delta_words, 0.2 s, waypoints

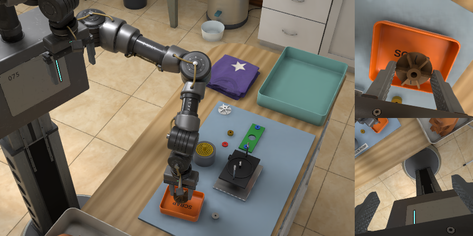R -284 808 967, 0 100 0, -73 0 -69, 110. L 6 1356 943, 0 100 0, -96 0 29, 53. Base. Camera 2281, 0 72 70, 100 1 0

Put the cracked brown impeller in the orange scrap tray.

R away 1 L right 1 down 15 near 1 close 7 B500500500
